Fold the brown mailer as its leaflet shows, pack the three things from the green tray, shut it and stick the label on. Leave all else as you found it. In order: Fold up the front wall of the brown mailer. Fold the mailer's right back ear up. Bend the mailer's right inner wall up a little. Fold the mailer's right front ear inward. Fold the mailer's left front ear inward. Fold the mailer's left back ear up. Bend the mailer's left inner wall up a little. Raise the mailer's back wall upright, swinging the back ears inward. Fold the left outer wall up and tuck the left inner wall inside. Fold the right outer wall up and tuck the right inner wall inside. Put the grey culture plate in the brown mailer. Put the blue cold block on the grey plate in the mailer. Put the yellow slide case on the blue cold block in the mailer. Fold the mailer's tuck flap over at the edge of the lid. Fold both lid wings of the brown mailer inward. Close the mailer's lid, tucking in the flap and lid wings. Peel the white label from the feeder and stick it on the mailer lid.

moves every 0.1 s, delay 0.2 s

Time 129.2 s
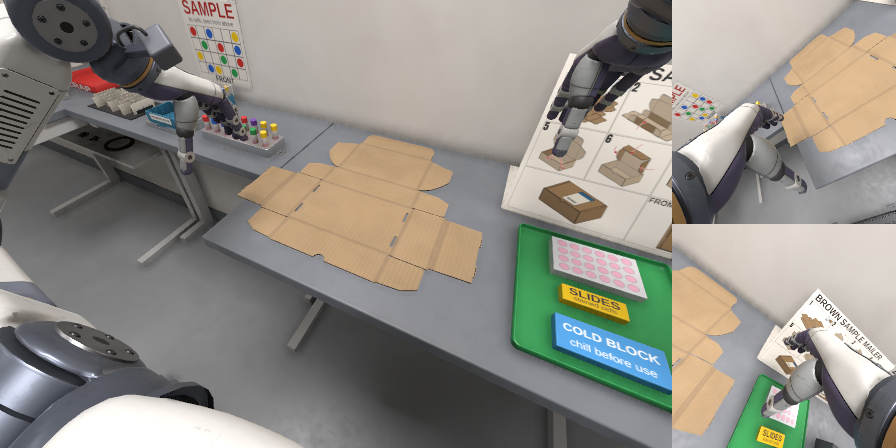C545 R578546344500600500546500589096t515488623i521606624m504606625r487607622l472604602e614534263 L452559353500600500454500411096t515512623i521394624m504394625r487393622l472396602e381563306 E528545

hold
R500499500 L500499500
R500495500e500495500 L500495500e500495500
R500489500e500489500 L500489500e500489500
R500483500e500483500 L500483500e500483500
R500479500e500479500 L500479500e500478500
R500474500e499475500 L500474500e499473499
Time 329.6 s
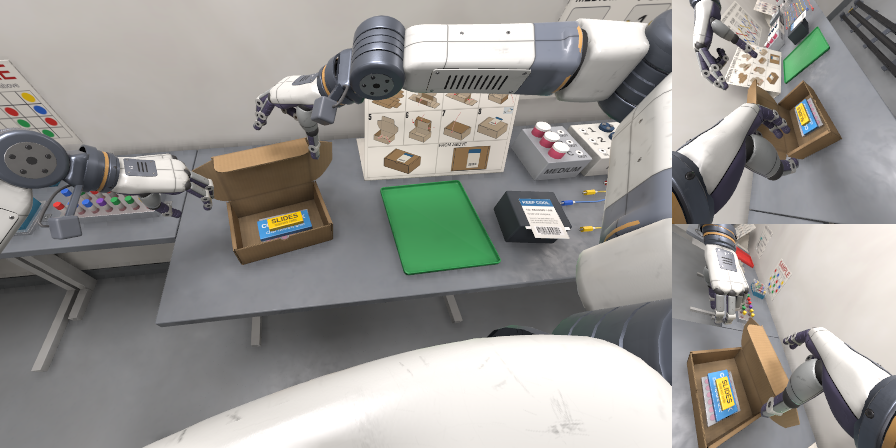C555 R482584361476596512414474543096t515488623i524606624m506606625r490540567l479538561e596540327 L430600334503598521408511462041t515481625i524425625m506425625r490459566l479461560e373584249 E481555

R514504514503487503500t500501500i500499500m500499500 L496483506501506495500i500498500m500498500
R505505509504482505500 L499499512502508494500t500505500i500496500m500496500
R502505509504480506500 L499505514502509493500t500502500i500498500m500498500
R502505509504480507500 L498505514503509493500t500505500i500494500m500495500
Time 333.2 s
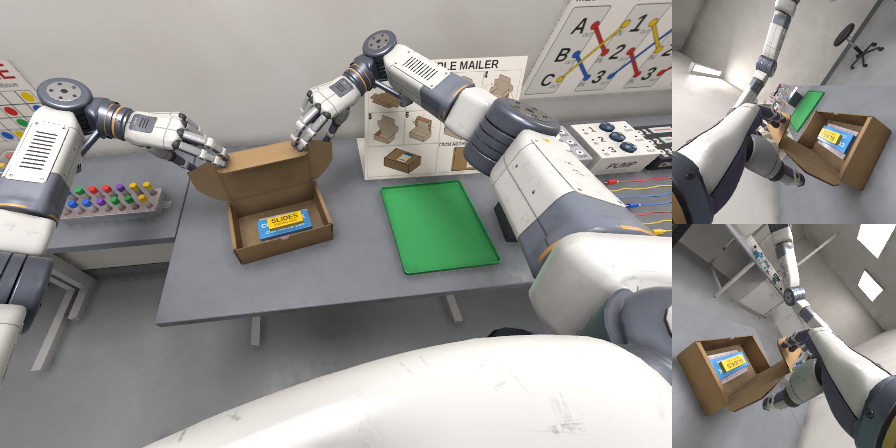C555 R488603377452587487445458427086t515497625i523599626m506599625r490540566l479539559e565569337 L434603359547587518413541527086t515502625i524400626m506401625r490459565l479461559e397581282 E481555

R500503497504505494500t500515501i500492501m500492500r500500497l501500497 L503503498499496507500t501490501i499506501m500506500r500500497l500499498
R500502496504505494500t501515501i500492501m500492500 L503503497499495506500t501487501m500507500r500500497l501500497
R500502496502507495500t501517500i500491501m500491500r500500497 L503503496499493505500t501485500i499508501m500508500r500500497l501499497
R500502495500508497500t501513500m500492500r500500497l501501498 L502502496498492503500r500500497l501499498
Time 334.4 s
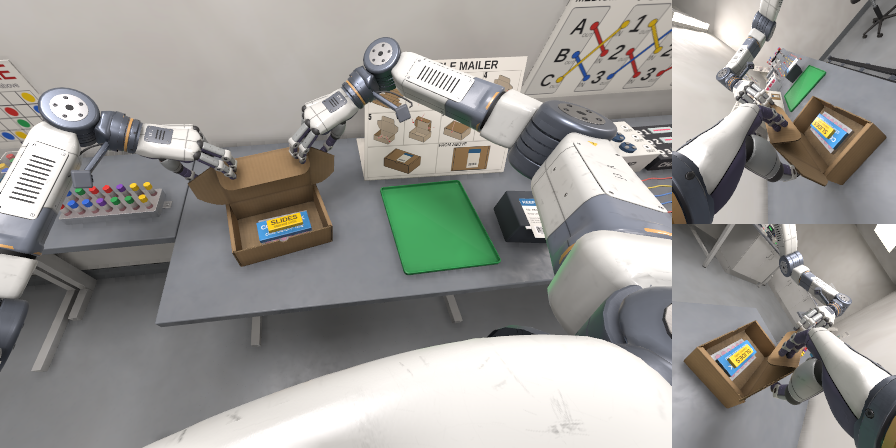C555 R488605371462593500423468445045t513519624i523577625m507582625r490541558l478541552e581568333 L437606355530593522405531498065t512492625i524411627m507411625r490459559l479460554e389588270 E481555

R499501495497507503500t503492500i500506500m499502500r500499504l500499505 L505500496499493494500t504487499i500505499m499508499l500499499
R498501494496506504500t503495500i500503500m499501500r500499507 L505500496500493494500t504483498i500508499m499511499
R499502494496505506500t504497501m499501501r500500505l500500502 L504501497501494494500t504482498i499508500m499512499r500499499
R499502495496505507500t505502501l501500503 L504501498502495493500t503481497i499509499m499514498r500499498l500500499
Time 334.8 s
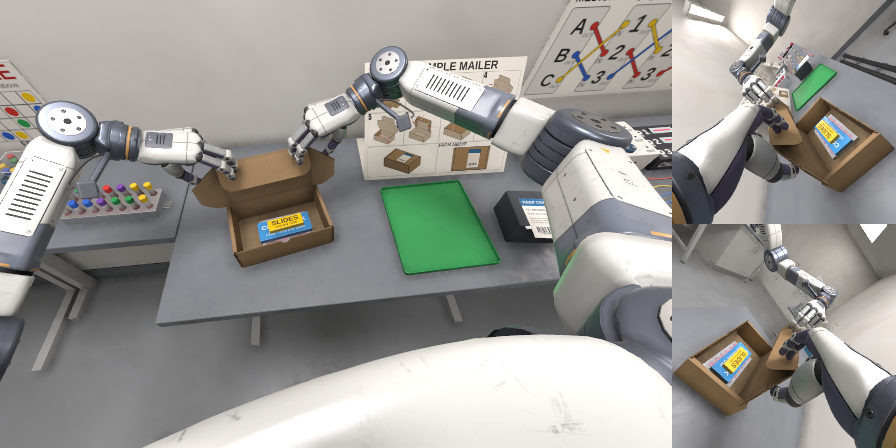C555 R487605369458591500419463454055t511511624i523582625m506581625r490540562l478539556e586569330 L439606353534591524408537489055t513486624i524419625m507415625r490458559l478459553e388592265 E481555

R498502495497504508500t504510500i500497500m500497500r500501500l501500502 L505501498502496491500t503482497i500508499m499514498
R498502495497504508500t505519499i500493500m500494499r500500497l500500499 L504500498502496491500t503487498l500500499
R498502495498502507500t505526496i499489499m500490497l500500497 L502499500501494489500t502494499i501500500m500504500r500501501l501500501
R498501497498501506500t504524496m500492498r500500497 L500498502499492487500t502505501i500494501m500497501r500502504l500500502
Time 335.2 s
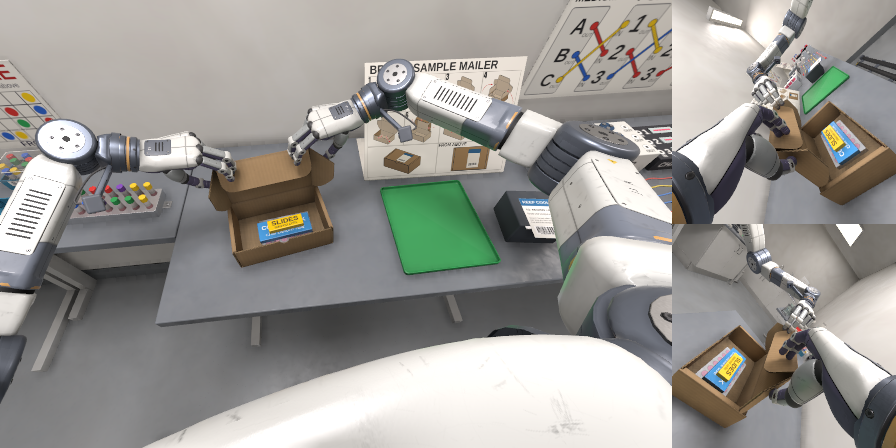C555 R487605367450586499421454460051t512513624i523579625m506579625r490541565l479539558e589573328 L441605352542586529413547486033t514475623i523429624m506426624r490457557l478459552e387597261 E481555

R498500498499500505500t503517497i500494499m500492499r500500497l501501498 L500498502498491486500t501513501i500489501m500490502r500502508l500501505
R498500499499500504500t501509499m500495500 L500498502498491486500t502511501i500493501m500493502l500501503
R498501499499500503500t501502500i501501501m500498501r500500499l501500500 L500499502499491486500t501513500i500492500m500492500l500501503
R498501499499501503500t500494501i500505501m500501501r500500502l500500502 L499498502499491486500t502508500i500496500m500496500r500500502
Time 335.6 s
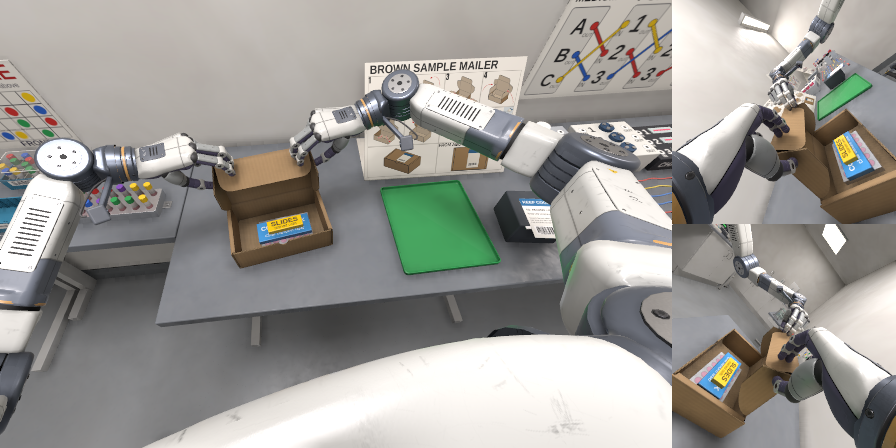C555 R486605366444583498424447462028t515528623i523570624m507573624r490540561l479540555e591576326 L441604353553578533425561476051t514486624i523420625m506420625r490460564l478460556e389602256 E481555

R498501499499501504500t500490501i500507501m500504501r500500504 L500498502499491486500t502509500i500495500m500495500l500500502
R498502499499500504500t500490501r500500504l500500502 L500499503498491486500t502507500i500496500m500496500r500500501l501500502e505512488
R498503499499500504500t501493501i501502500l500500502 L501500504494489489500t503505500
R498503499500500503500m499501501r500500502 L500501506490486493500t503503500i500496500m500496500
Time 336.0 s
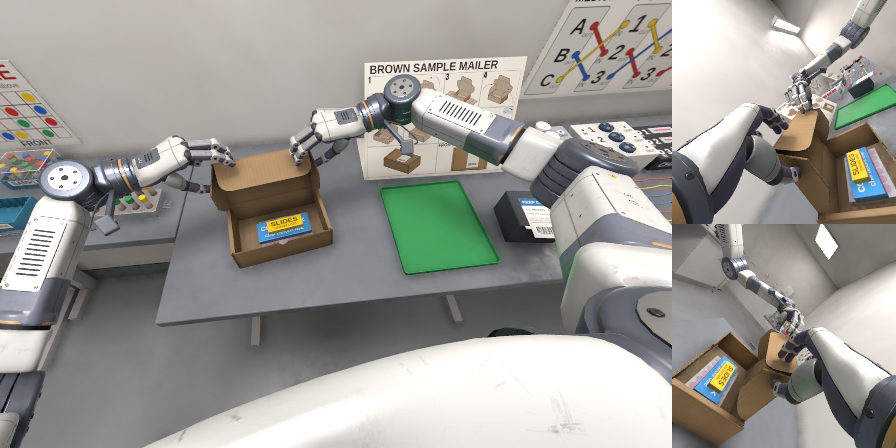C555 R486605366440580498426443463043t514518624i523576625m507576625r491540564l479540557e591578325 L441603354563568539441574466068t514497624i523415625m507414625r490460566l478460558e391607251 E481555

R499502499500500503500i500499500m499500501 L501500507488484496500l500501501
R499502499500499504500t501506499l500499501 L501500507488484497500t503501500i500497500m500497500
R498502499500499504500t501511499i499497500m500497499r499500498l500499499 L501500507487484497500t503499500
R498502500500500504500l500500498 L501501508487484497500t502497501i500501500m500501500
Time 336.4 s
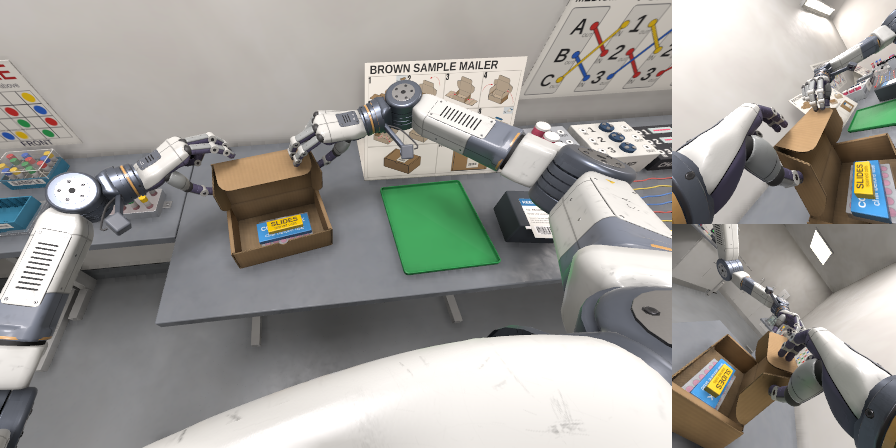C555 R485605366436577497429440464047t514514624i524576625m506578625r491540566l479540559e591580324 L441603356559569541456571445076t514501624i524411625m507411625r490460566l478461559e388606247 E481555

R498502500499500503500m500496499r500500497 L502502506486488500500t501490501i500504500m500504500r500500499l501500499
R498502499499500503500r500501498e498509497 L503503504484493503500t501489501m500505500r500500497l501499498
R498501499500499503500m500495499r500501498l501500499e497509498 L502504504483496505500i500503500l501500497
R499501499500499503500i500499500e497508498 L502505504483497506500t502491500i500503500m500503499r500500497l500500498
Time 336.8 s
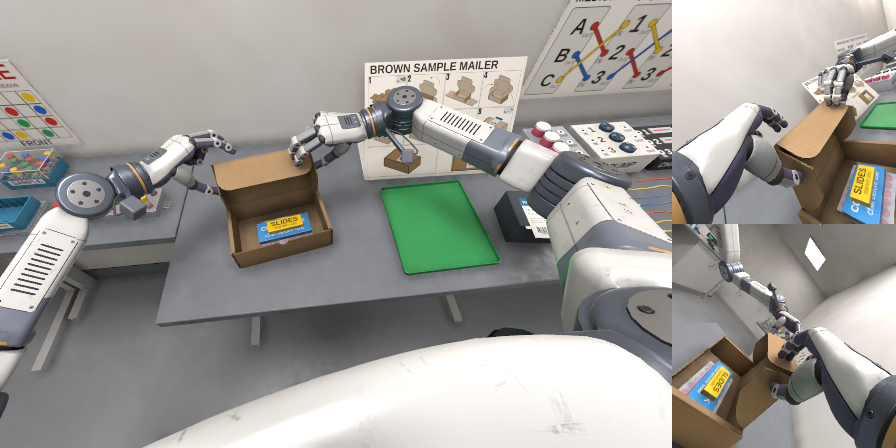C555 R485605365432574497432436464041t514518624i523573625m506576625r490540563l478540557e591582323 L442604358553577536466558426070t513498624i523413625m507413625r490460565l479461559e383600248 E481555

R499501499t501507499m500496500l500500499e497507498 L501505504482497506500t502492500i500503500m500503499r500499498l500500498
R499501499500500502500r500500499 L501505503482497506500t502492500i500504500m500503500r500499498l500499499
R498501499500500503500t501507499i500499500 L502505503482497506500t502492500i500504500m500503500
Rt501507499m500496499r500501498l500500499 L502505503483498506500t502492500i500504500m500503500
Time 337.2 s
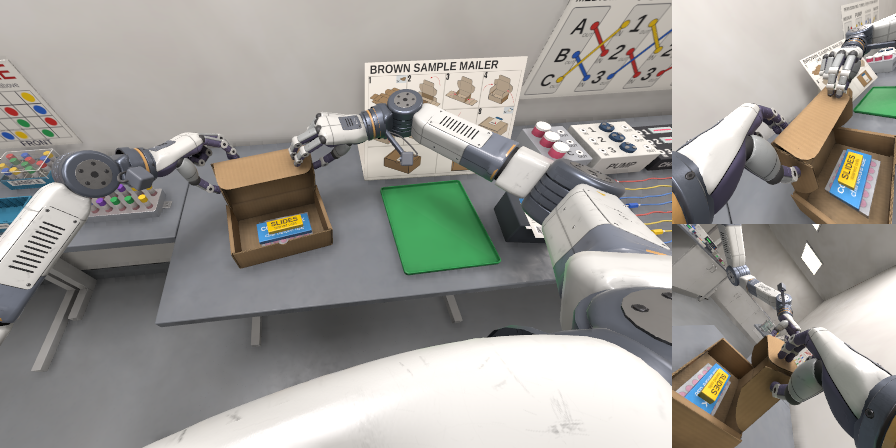C555 R485605365430571497434434464039t514519624i523572625m506575625r490541562l478540556e591585322 L442607359546587518466536413061t513492624i523417625m507417624r490459562l479460556e381593255 E481555

R498501499500499502500i500499500l501501499 L501503503489499504500t502492500i500504500m500504500
Rr500501498l501501498 Lt503493500i500504500m500504500
Rt501507499m500498500 Lt502493500m500504500
Rt501506500r500500498 L500500500t502499500i500498500m500498501r500499503l500500502
